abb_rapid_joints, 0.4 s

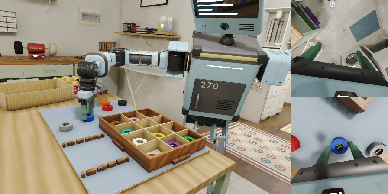R joints 95 87 -77 87 -90 84 -93, 406 -615 918, 0 0 -100, 100 4 0, 60. L joints 9 135 32 100 -46 92 -150, 418 345 1223, 0 0 -100, 0 100 0, 110. Torso joints 433. Base. Camera 1200 -236 1278, -95 -14 -29, -17 98 8
T_ROB_R: MoveAbsJ [95.1,87.2,-77.4,86.9,-90.5,84.1,-92.5], vmax, fine, tool0;
T_ROB_R: g_MoveTo 59.8;
T_ROB_L: MoveAbsJ [9.5,134.8,32.1,100.1,-45.7,92.0,-150.4], vmax, fine, tool0;
T_ROB_L: g_MoveTo 110.0;
Set_torso [432.9];
Set_base [0.0,0.0,0.0];

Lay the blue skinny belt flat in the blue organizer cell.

T_ROB_R: MoveAbsJ [95.3,87.3,-77.1,87.0,-90.5,84.5,-92.5], vmax, fine, tool0;
T_ROB_R: g_MoveTo 43.9;
Set_base [0.0,0.1,0.0];
